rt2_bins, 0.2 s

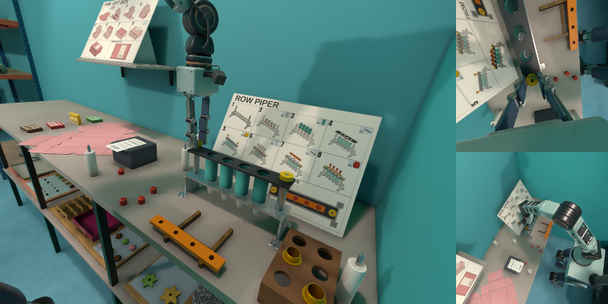R 498 -104 976, 1 0 -100, -100 2 -1, 28. Base. Camera 89 -453 1165, 79 48 -39, 54 -83 8

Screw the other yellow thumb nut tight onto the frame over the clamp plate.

0 128 128 125 128 128 128 223 128 128 128
